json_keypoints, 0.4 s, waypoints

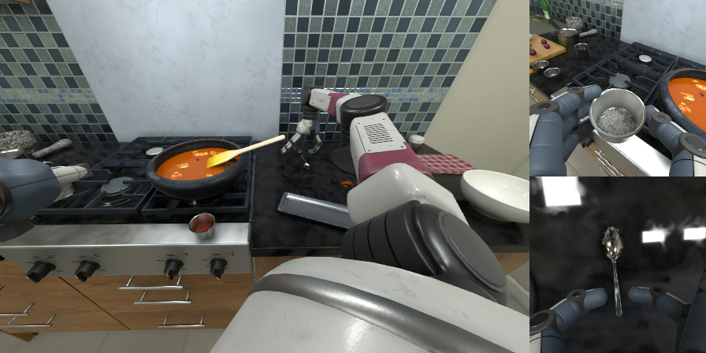R 426 -746 953, -9 18 -98, 80 60 4, 22, tips 0 -21 129, 23 100 132, 0 19 130, -23 98 133. L 595 -54 1145, 86 -31 -40, -34 -94 1, 57, tips 0 38 145, 23 -28 146, 0 -37 147, -23 -32 147. Camera 164 -72 1317, 48 -67 -57, -81 -58 0
{"right": {"points": [436.1, -766.7, 1071.1, 409.0, -758.3, 952.6, 442.6, -732.9, 954.2], "thumb": [0.0, -20.9, 129.2], "index": [23.0, 99.9, 131.6], "middle": [0.0, 18.9, 130.4], "ring": [-23.0, 97.7, 133.4]}, "left": {"points": [491.7, -16.2, 1192.8, 582.0, -90.1, 1145.1, 608.2, -17.4, 1144.6], "thumb": [0.0, 38.3, 145.2], "index": [23.0, -27.7, 146.2], "middle": [0.0, -36.7, 147.1], "ring": [-23.0, -32.4, 146.6]}}

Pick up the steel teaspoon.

{"right": {"points": [437.1, -767.9, 1069.2, 410.6, -759.6, 950.7, 443.2, -735.0, 952.2], "thumb": [0.0, -21.1, 128.8], "index": [23.0, 102.2, 128.6], "middle": [0.0, 19.0, 131.0], "ring": [-23.0, 102.4, 128.7]}, "left": {"points": [491.6, -16.2, 1193.5, 584.5, -82.9, 1145.7, 605.5, -24.9, 1145.4], "thumb": [0.0, 28.3, 144.2], "index": [23.0, -28.0, 146.2], "middle": [0.0, -25.9, 145.9], "ring": [-23.0, -27.4, 146.3]}}
